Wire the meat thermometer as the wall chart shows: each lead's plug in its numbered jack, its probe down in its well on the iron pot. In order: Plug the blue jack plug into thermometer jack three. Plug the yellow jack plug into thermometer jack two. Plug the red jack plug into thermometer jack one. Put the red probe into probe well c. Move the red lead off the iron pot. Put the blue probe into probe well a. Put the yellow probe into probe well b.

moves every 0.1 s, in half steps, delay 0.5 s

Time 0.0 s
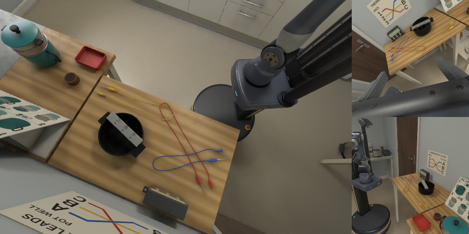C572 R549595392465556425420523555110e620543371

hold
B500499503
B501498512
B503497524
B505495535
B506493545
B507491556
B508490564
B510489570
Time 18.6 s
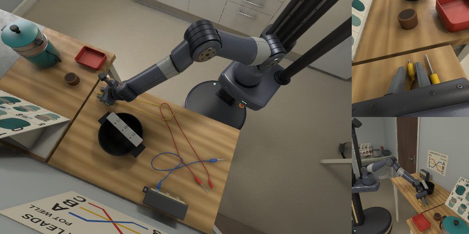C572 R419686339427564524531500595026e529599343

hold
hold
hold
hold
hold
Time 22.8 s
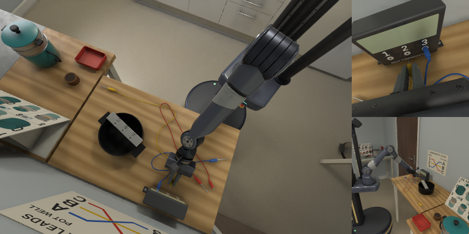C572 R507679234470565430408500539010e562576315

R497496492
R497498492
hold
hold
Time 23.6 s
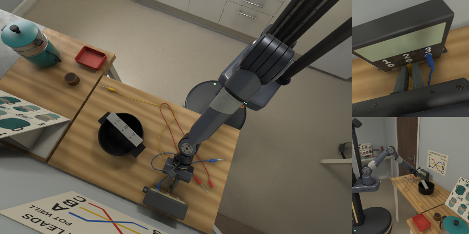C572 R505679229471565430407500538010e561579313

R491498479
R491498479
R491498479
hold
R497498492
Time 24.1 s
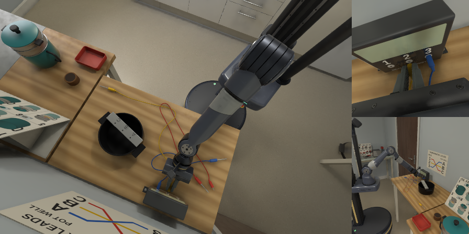C572 R504679228471565430407500538010e561579312

R497498497
R500498500
R501498503
hold
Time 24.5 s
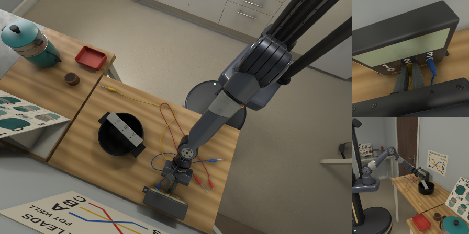C572 R504679226472566430407500538011e561580311

hold
hold
hold
R500498504
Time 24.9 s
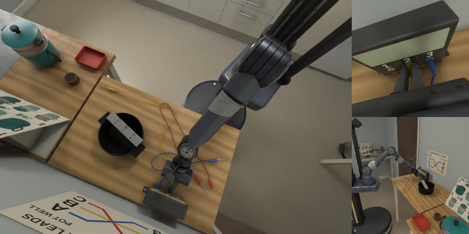C572 R504679226471565430407500538011e561580311

hold
hold
R500498506500500500515
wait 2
R501496503
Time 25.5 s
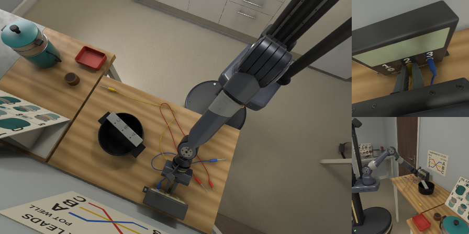C572 R504679226471565429407500538011e561580312

hold
hold
hold
R506476513499498502500
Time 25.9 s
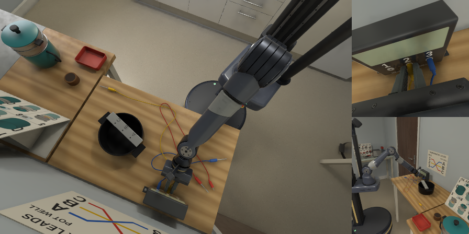C572 R504679227471565429407500537024e561580312

R513450527499494504500
R532434539500482504500
R553432545502468505500
R577450545504456506500
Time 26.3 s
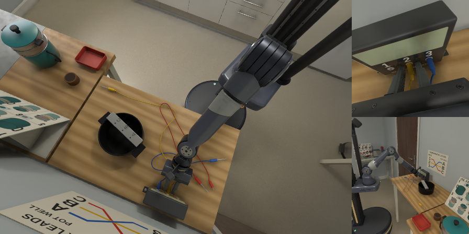C572 R504679227471565429407500538026e561580312

R596470545505448504500
R605494539509444499500
R610512533510442497500
R607534519510444496500
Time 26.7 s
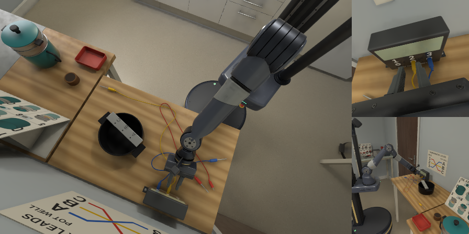C572 R510666234478564426403496525026e566569320

R596548502509448495500
R568552486507462494500
R540546479504476495500
R518526488
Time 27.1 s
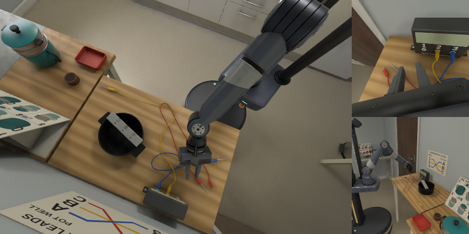C572 R529663241503567426401494491026e569563326

hold
hold
R507516488
R513534473501498498500
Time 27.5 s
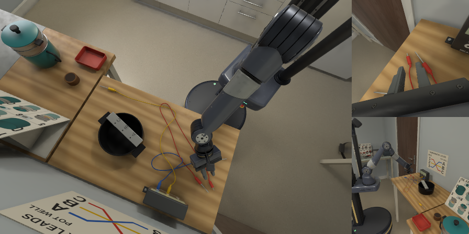C572 R546673240528571435409499459026e568567321

R515540467
R515538472
R513528479
R508518486
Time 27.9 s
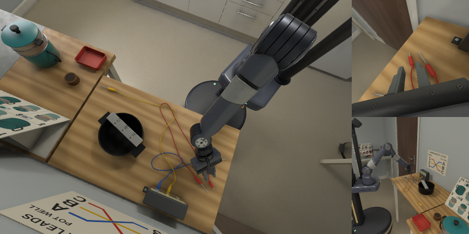C572 R548677238530571436410500457026e567571317

R504506495
R502502501
hold
hold
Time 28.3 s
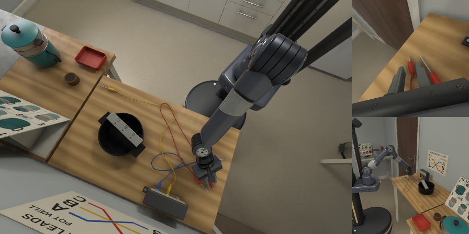C572 R551685231532571437410501456026e566577310

R501498503500500500474
hold
hold
hold
hold
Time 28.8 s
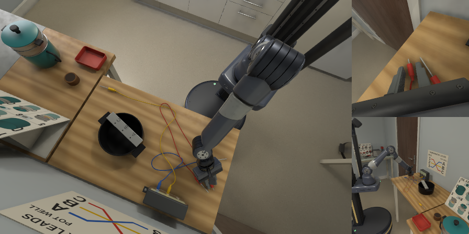C572 R552686230531571437410500456025e566578309

hold
hold
hold
R497472503497504501500
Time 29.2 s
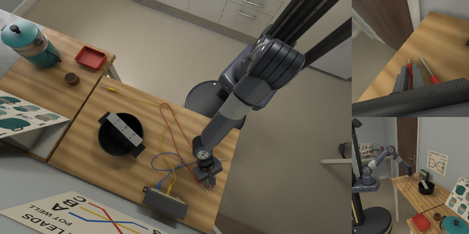C572 R552686230531571437410501456011e566578309

R492444503497510503500
R481416505496524499500
R465404506496540494500
R440414511496552490500
R420440518497558486500
R406478519499560480500
R404510514502558479500
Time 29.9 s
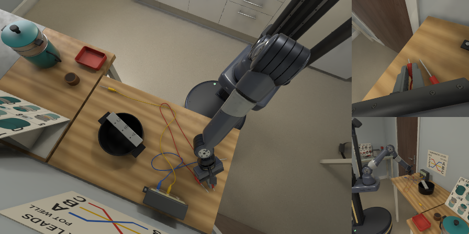C572 R551680230529570435409499459011e568574312

R413546498502552479500
R426568486502546479500
R452566479501530486500
R477548478502514494500
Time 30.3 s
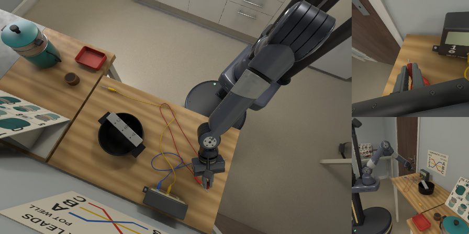C572 R539664233508567426400506494011e573564322

R493524486
R499506497500500500500
hold
hold
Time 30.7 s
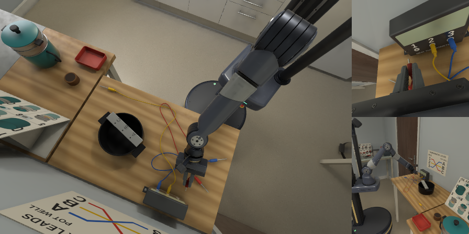C572 R519674232490569428409523535011e564573316

R498500488500498500500
R494502478503496499500
R495502481
R496498488
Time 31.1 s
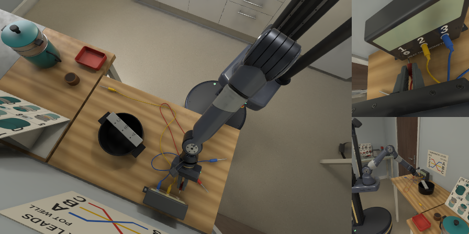C572 R517678230488569429411524538011e563576314

R497496492
R497498492
hold
hold
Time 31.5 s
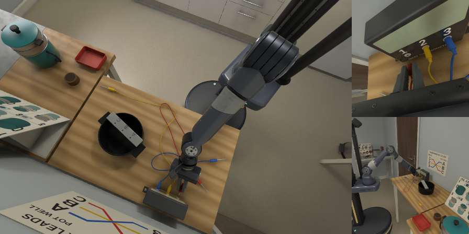C572 R516679227490570429410524537011e562578313

hold
R497500492
R493500484
R493500480
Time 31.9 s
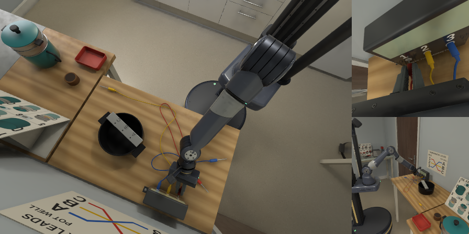C572 R515679225490570430410524537011e562579312

R492500477
hold
R494498487
R497498492
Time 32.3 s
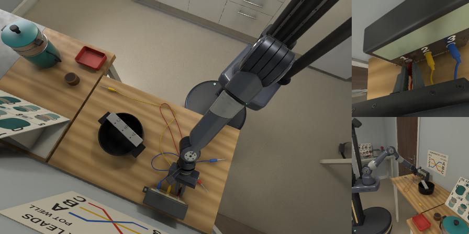C572 R515679224490570430410524536011e562579311

R499498497
R500498500
R501498503
R501498503497500501500
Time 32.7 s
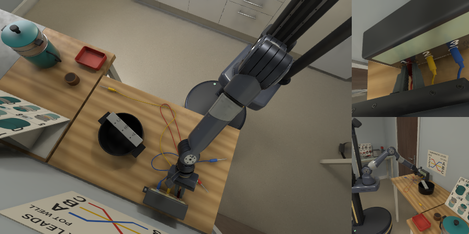C572 R514679222491571430410524537011e562581310

hold
hold
R501498503500500500515
hold
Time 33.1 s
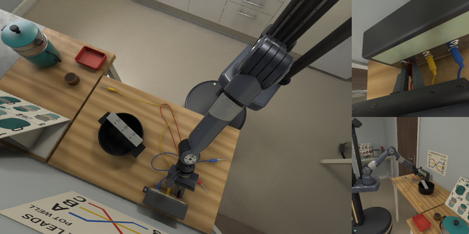C572 R514679222490570430410524537011e562581310

hold
hold
hold
hold
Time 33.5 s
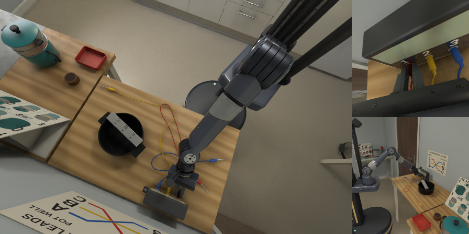C572 R514679222490570429410524537012e562581310

R502474516499492504500
R506452528499482508500
R509438538500464515500
R515442545501448520500
R519452550501442520500
R524466555502438518500
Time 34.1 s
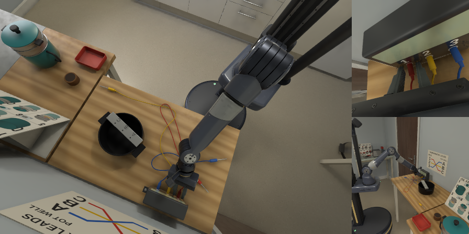C572 R514679222490570429410524537026e562580310

R531486557500436515500
R535506557500436511500
R541528542499436508500
R544546520499440504500
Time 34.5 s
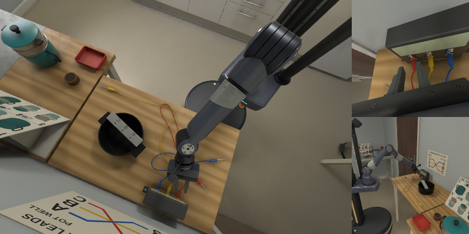C572 R517666231503570428401512508026e562572320

R540552501497452501500
R532544489498466499500
R519524490498482499500
hold
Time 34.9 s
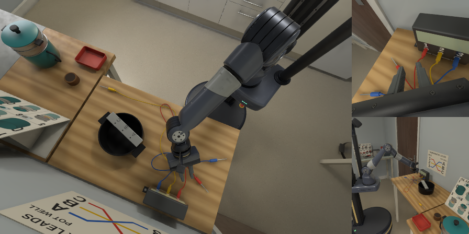C572 R523664241525571434406502467026e560571323

R501498503500500500500
hold
R501500498
R511514489
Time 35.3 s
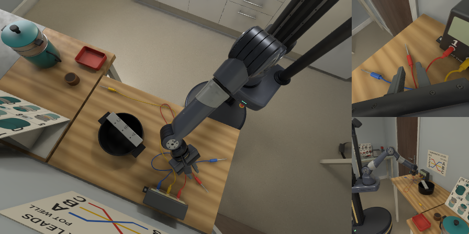C572 R531674242545571446423500436026e555580317

R519530480
R522538477
R522536477500502500500
R519528484
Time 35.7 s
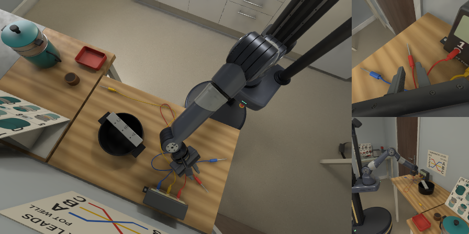C572 R532676242547571447425500434026e554582316

R513520490
R507508494
hold
R501498503
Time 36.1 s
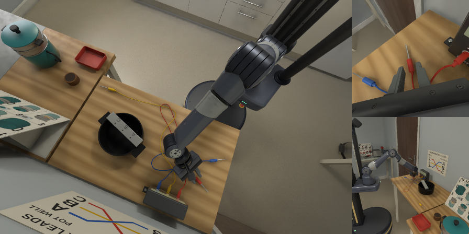C572 R536683236547571447425500434026e555586312

hold
R499498502500500500474
hold
hold
